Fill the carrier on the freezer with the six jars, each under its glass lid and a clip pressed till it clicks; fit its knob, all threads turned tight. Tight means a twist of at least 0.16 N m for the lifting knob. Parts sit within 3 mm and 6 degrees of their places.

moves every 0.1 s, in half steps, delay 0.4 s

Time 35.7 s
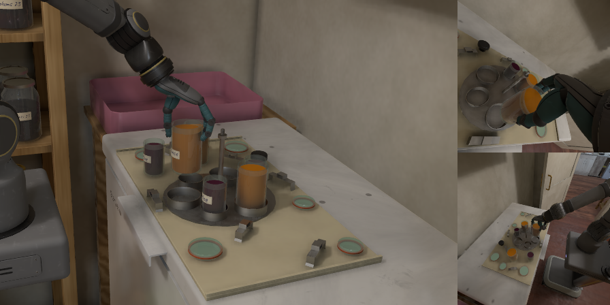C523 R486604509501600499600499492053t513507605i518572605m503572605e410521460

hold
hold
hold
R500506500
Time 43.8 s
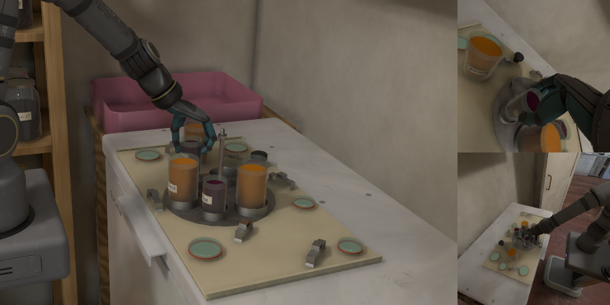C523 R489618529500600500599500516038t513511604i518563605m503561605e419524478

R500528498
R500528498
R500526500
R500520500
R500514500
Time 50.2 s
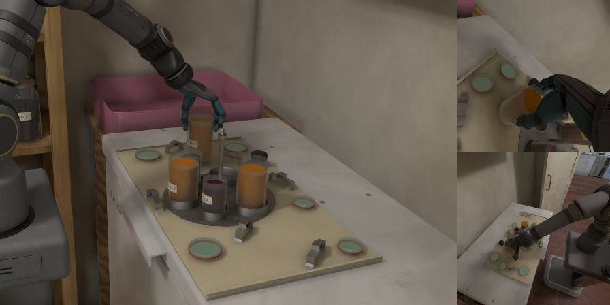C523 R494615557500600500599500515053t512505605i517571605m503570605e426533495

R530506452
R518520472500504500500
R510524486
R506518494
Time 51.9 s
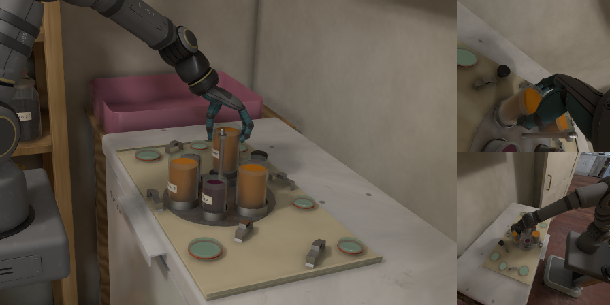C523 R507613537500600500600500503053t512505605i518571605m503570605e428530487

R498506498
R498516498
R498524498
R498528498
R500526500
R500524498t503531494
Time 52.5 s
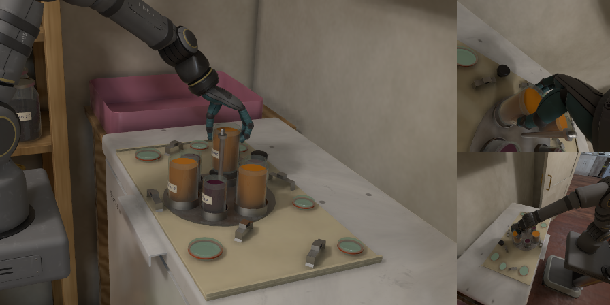C523 R507613536500600500600500503053t511506605i518571605m503570605e428529487

R500520498
R500514498
hold
hold
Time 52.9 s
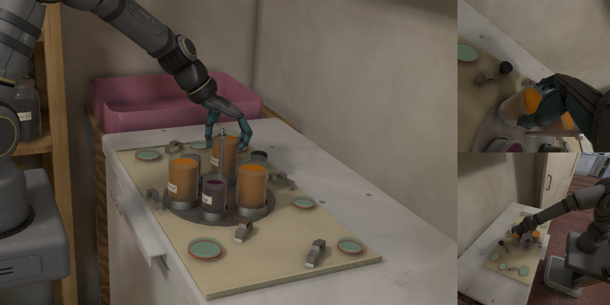C523 R506618536500600500600500503053t511506605i518571605m503570605e429531489

hold
R500504498t501516499i499489499m500495499
R500502498t500500501i500499500m500499500
Rt500499500i500501500m500501500
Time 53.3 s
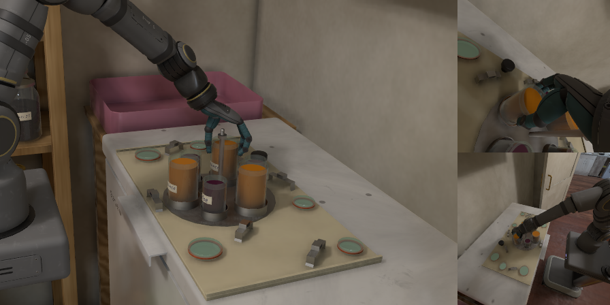C523 R506621536500600500600500503053t512506605i518571605m503570605e429531490

R500500498t500499500i500502500m500502500
R500498498t500499500i500502500m500502500
R500494498t500498500i500502500m500503500
R502482498t500493500i500508500m500509500
R504468496i500509500m500509500
R516448490t501495500i500506500
R532434480500498500500
R560436464
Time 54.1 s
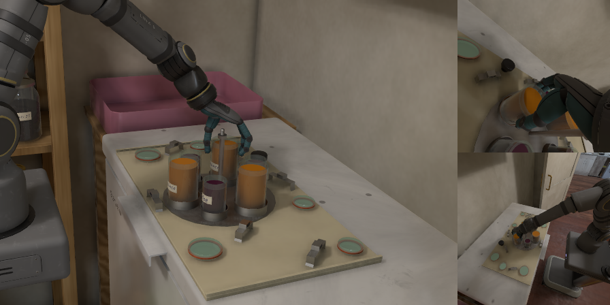C523 R506621536500600500600500503060t512502605i518575605m503574605e429531490

R586448449500496500500
R604474437500496500500
R614500433500496500500
R612526433500496500500
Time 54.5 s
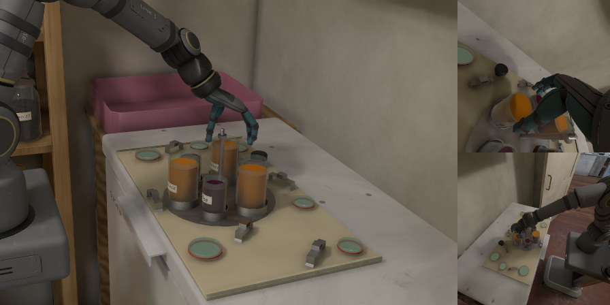C523 R509612535500600500600500504074t513496605i518582605m503582605e429530487

R608548435500496500500
R598564441
R586574447
R566572460500498498500
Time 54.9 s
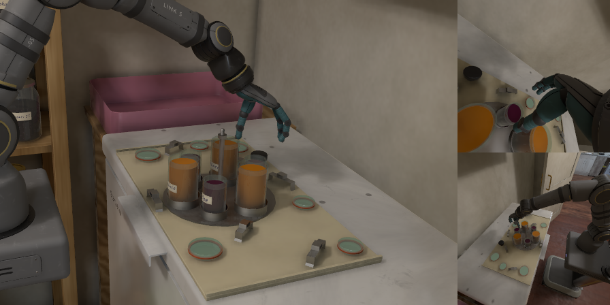C523 R526609525500600500600500506074t513496605i518582605m503582605e436531484

R546566472
R526552484
R514538490
R508524494
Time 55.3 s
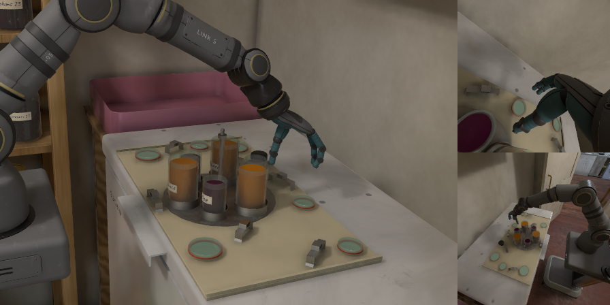C523 R542619515499600500600501507074t513496605i518582605m503582605e449539483

R506514496
hold
hold
hold
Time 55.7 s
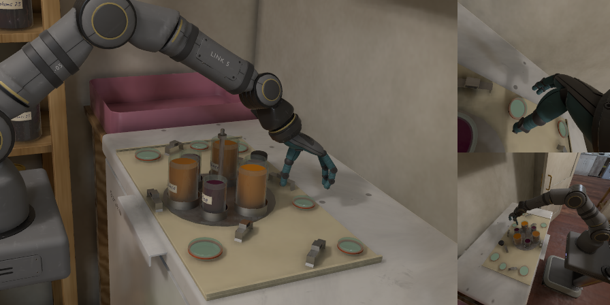C523 R547627513500600500600500508074t513496605i518582605m503582605e455545483

R500514498t500502500i499497500m500497500
R500528498t500504500i499495500m500495500
R500542500t500504500
R500544500t500504500i500496500m500495500
R500538500t500504500
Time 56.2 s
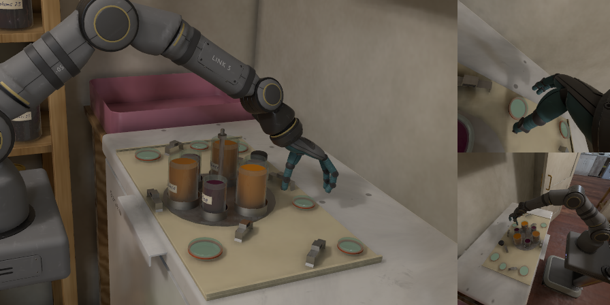C523 R547629512500600500600500508074t513496605i518582605m503582605e456546483

R500530498502498500500t500501500m500499500
R500520500t500511500i500492500m500496500
R500512500t500501500i500499500m500499500
R500508500t500511500i500493500m500496500
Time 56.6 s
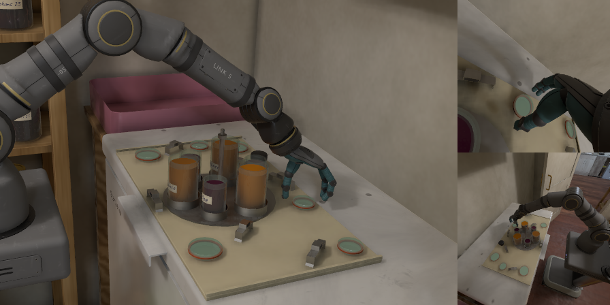C523 R547634512500600500600500508065t513500605i517577605m503577605e457549484

Rt500499500i500504500m501500501
Ri500503500
hold
Rt500499499
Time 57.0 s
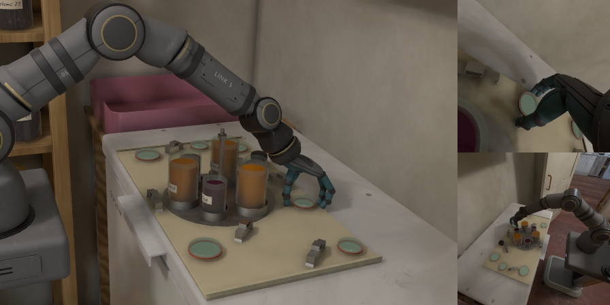C523 R547638512500600501600500509057t513504605i518572605m503575605e458550485

Rm501501500
R498504500
R498496500
R498492500t499500500
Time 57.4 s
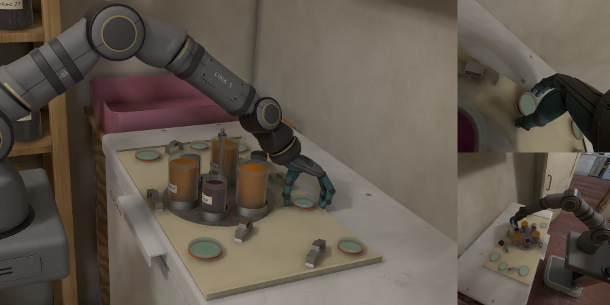C523 R547638512501600501600499509059t513503605i518575605m503574605e458551485

R498492500500500502500
hold
Rm499500500
hold
hold
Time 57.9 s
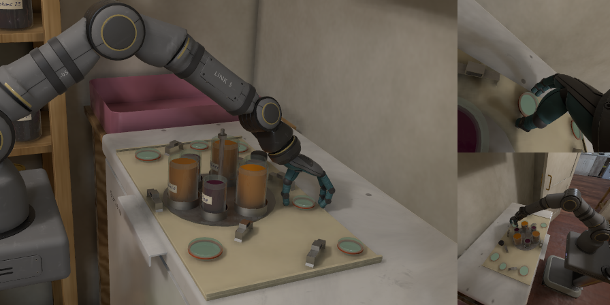C523 R547637512500600500600500509060t513503604i518575605m504575605e458550485

Rt500508501i500495500m500494500
Rt500513501i500489500m500489500
Rt500513500i500489500m500488500
Rt500510500i500489500m500488500
Rt501500500i500499500m500501500
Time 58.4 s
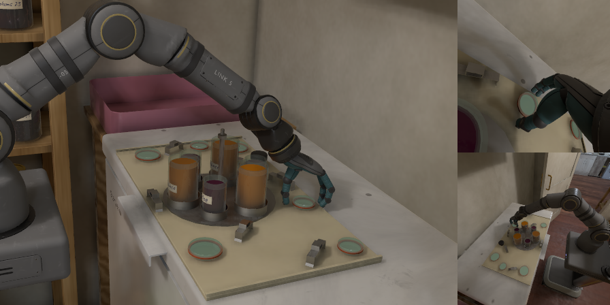C523 R547637512500600500600500509060t512503604i518575605m503575605e458550484

Rt501506499i500496499m500501499
Rt501514498i500493499m500499499
Rt501516497i500491498m500496499
R500492500t501517497i499487498m500493499
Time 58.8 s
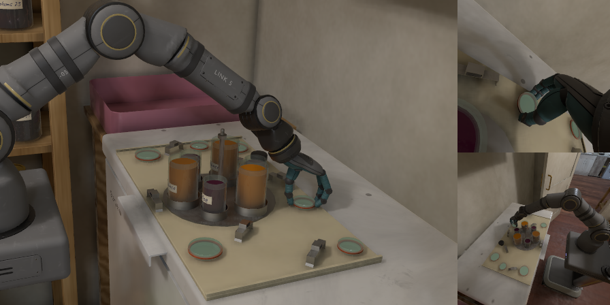C523 R547637512500600500600500509041t512512605i518566606m503564606e458550484

R498478500
R490456504
R480434510500498500500i500487498m501494499
R464414518500496500500
R452398524500494500500
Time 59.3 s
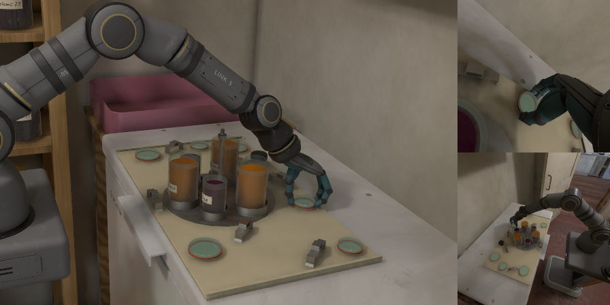C523 R547637512500600500600500509039t512514604i518566605m503565605e458550484

R436394532500494500500
R424398538500494502500
R416418541500494502500
R412446543500494502500
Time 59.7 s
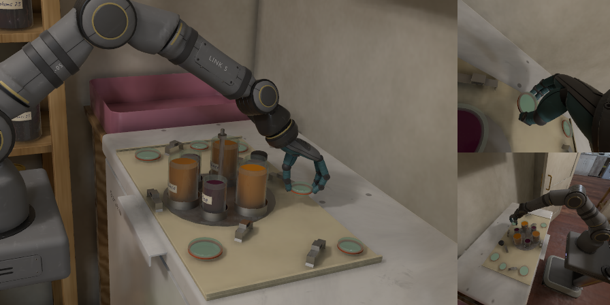C523 R544628514500600500600500510039t513514605i518566605m503564605e454544483

R424478538
R444508528
R468524516498498500500
R488528506
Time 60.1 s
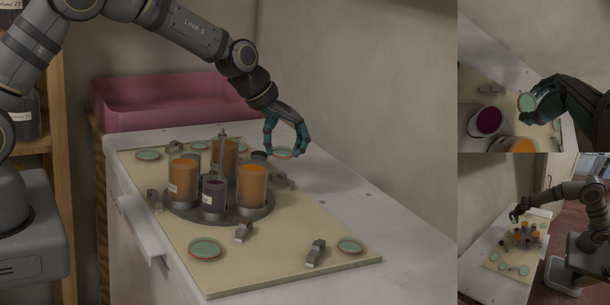C523 R533611519500600501599500513039t512514605i518565605m503564605e442534481

R500522500
R504516498
R504510496
hold
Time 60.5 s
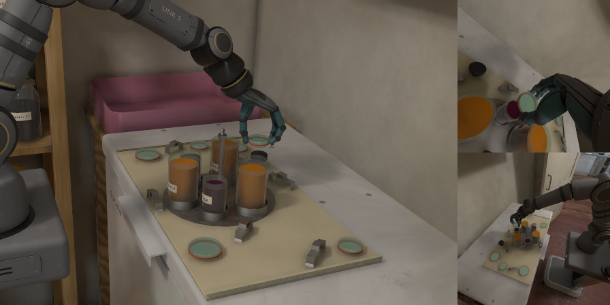C523 R522610525500600500599500515039t512514605i518565605m503564605e435530482

hold
hold
hold
R500508500
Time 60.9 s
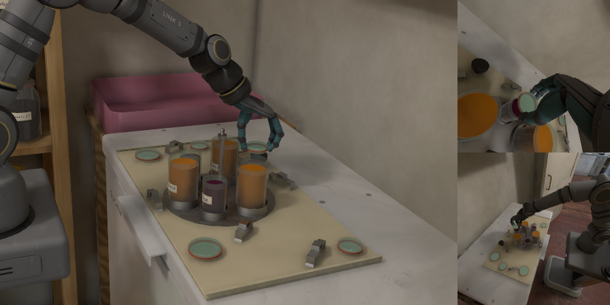C523 R522613525500600500599500516039t512514605i518565605m503564605e436531483

R500518498
R500526498
R500526498
R500524498
R500518500502500500500
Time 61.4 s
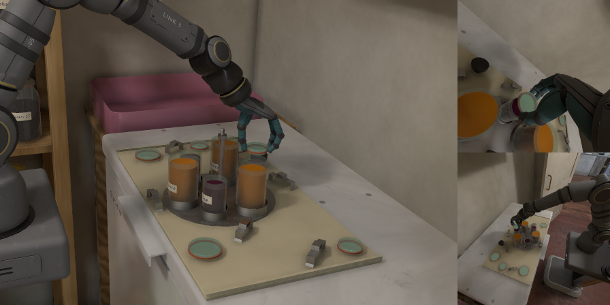C523 R522614525500600500599500516039t512514605i518565605m503564605e436531483

R500510500
hold
R500502498
hold
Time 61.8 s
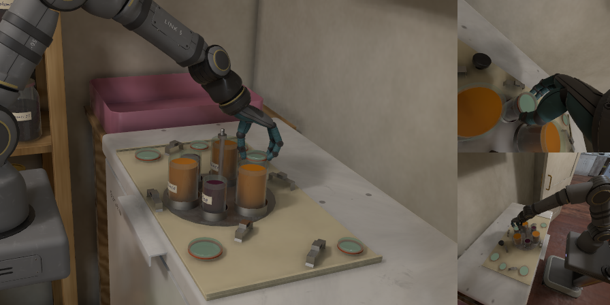C523 R522618525500600500599500515039t513513605i518565605m503564605e437532484

hold
Rt501508499i499494499m500497499
R500500500t499500500i500499500m500499500
Rt500499500i500501500m500501500
R500498500t500499500i500502500m500502500
Rt500499500i500502500m500503500
R502494498t500498500i500503500m500503500
R502484500500498500500t500491500i500508500m500508500
R500468504500496500500t500487500i500513500m500513500
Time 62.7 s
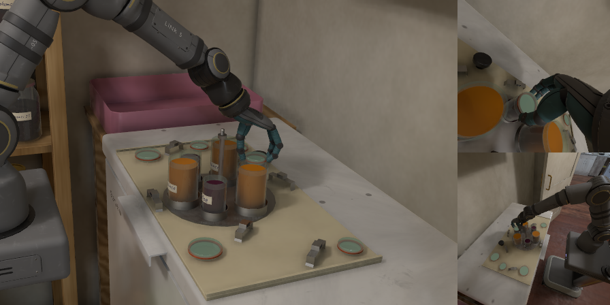C523 R522619525500600501599500515042t512511605i518567605m503565605e438532485

R498450518500490500500t500487500i500512500m500513500
R496438536500484500500
R492440568500474502500i499503500
R487450596500470500500
R483470618500466500500
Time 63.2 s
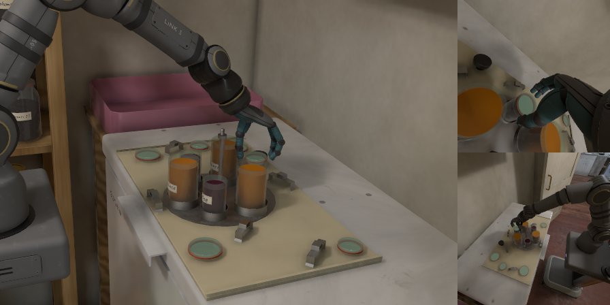C523 R522617525500600500599500517057t512505605i518575606m503573605e437532484

R481490628500464500500
R481510632500464500500
R481526630502464500500
R481542626502464500500
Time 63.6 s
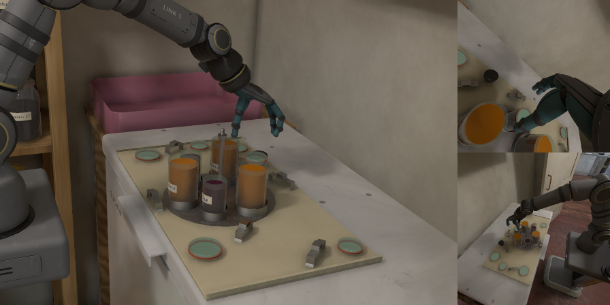C523 R521608534500600500596500528074t512496605i518582606m503582605e437531482

R481554620502464500500
R479564612502466500500
R479568600502468500500
R484566578502476500500
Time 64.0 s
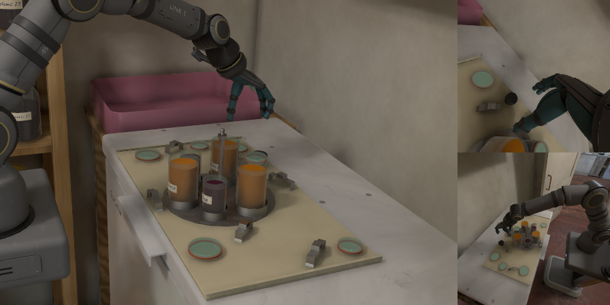C523 R518608556500600500588500547074t512496605i517582606m503582605e442537489

R490560552502482500500
R498548528
R502534512
R506522504
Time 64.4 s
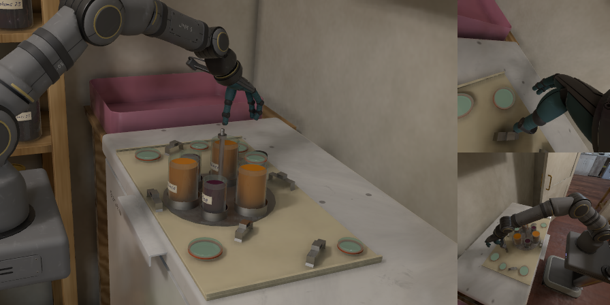C523 R514617575499600500577501563074t512496605i517582606m503582605e448549498

R508512500
R506506498
hold
hold
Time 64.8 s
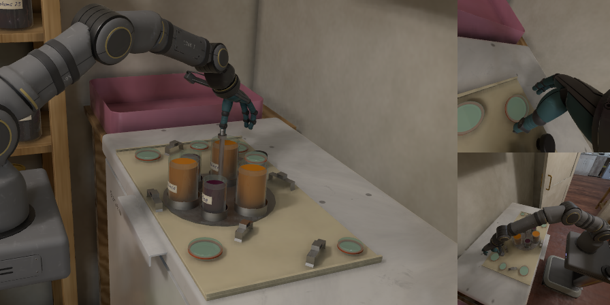C523 R513626582499600500572500569074t512496605i517582606m503582605e450556502

hold
R500514498
R502528500
R502542500
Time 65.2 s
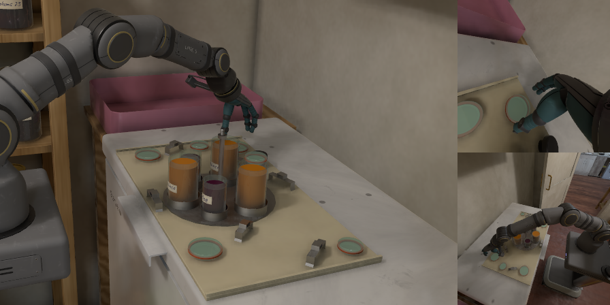C523 R514628582499600501572500569074t512496605i517582606m503582605e451558502

R502542500500500498500
R500536498
R500524498
R500514498500500500500
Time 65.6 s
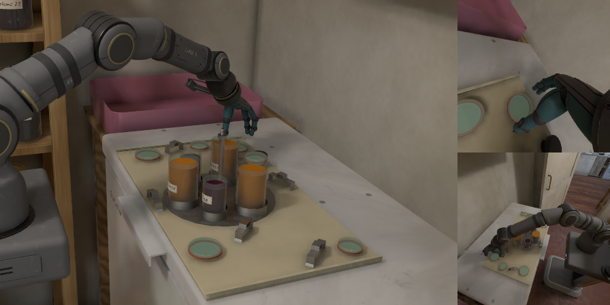C523 R514631582499600500572500569074t512496605i517582606m503582605e451559503

hold
hold
hold
Rt500502500i500498500m500497500
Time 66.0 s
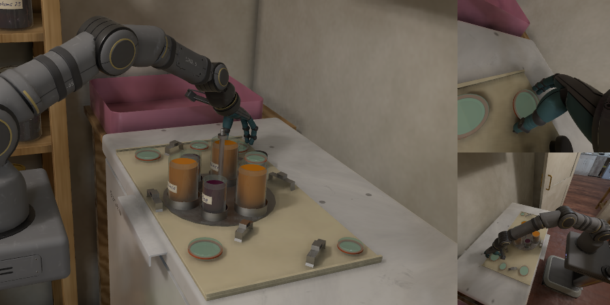C523 R514636582500600500572500569074t512496605i517582606m503582605e452561504

Rt500507500i500493500m500492500
Rt500511500i500489500m500488500
Rt500510500i500490500m500488500
Rt500510500i500490500m500495500
Rt500501500i500501500m501500500
Rt501508500i500498500m500499500
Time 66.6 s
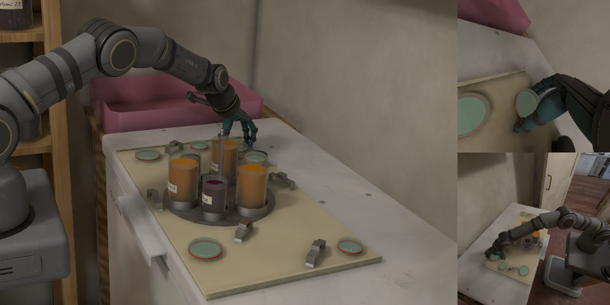C523 R514637582500600500572500569069t512498605i517580606m503579605e452562504

Rt501515499i500494499m500496499
R502496498t501516499i500491500m500495499
R500484496t500517499i500489500m500492499
R500468490i500488500
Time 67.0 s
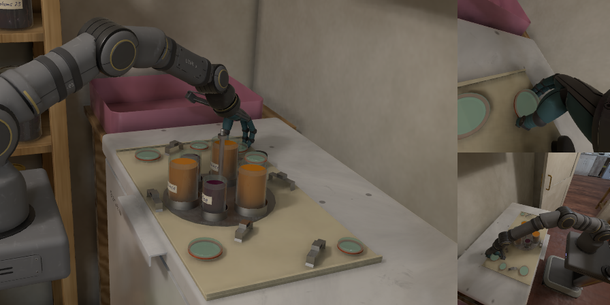C523 R514637582500600500572500569056t512504605i518573606m504572605e452562504

R496444472m500492499
R494424452500498500500
R490406432
R487398416500496500500
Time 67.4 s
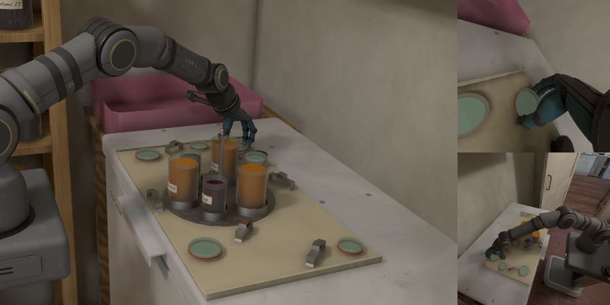C523 R514636582500600500572500569053t513506605i518572606m503572605e452562504

R485398406
R483404396498496502500
R483414386498496502500
R479428380498496502500
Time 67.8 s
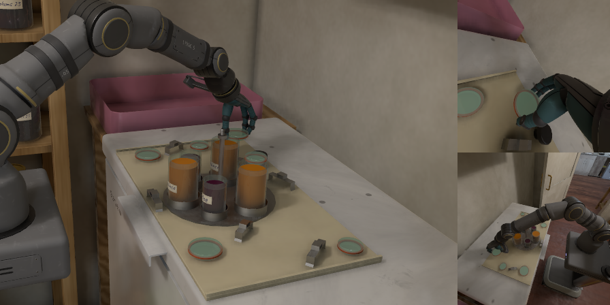C523 R513624575500600501572499570053t512506605i518572606m503571605e450552498

R477448376500496502500
R475468382500496500500
R481492404
R486510430
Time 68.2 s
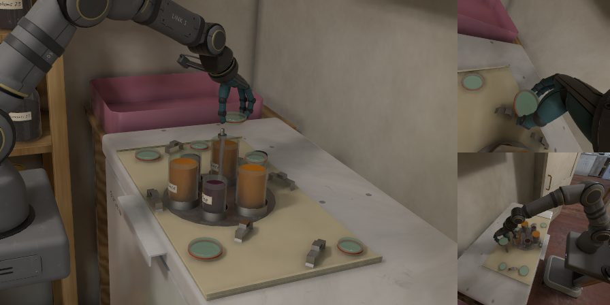C523 R510609558500600500570499571053t512506605i518572606m503571605e445537484

R496522462498498502500
R502526482
R506520494
R506514498
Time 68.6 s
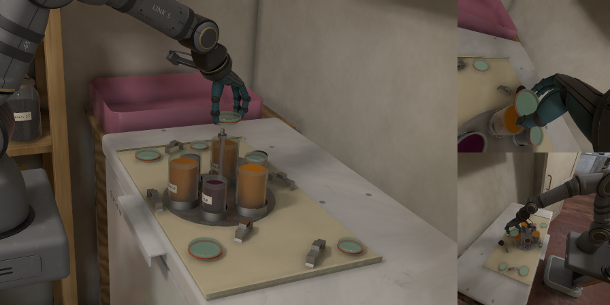C523 R506604540501600501569499573053t512506605i518572606m503571605e436528471

Rt501518498i499490499
R502502500
hold
hold
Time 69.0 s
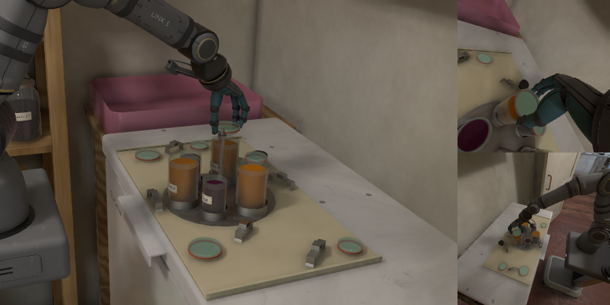C523 R506608536500600500568500573053t512506605i518572606m503571605e436528469

R500510500
R498518502
R498526502
R498526500
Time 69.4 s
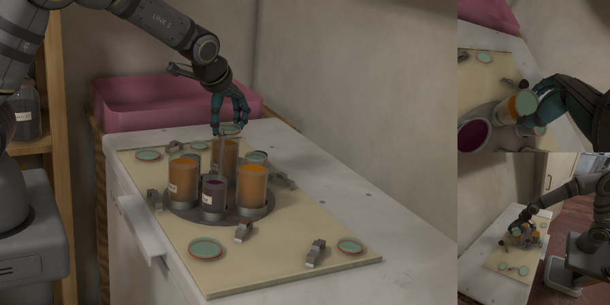C523 R507608536500600500568500573053t512506605i517572606m503571605e437528469

R500524500
R502518498
R502510500
hold
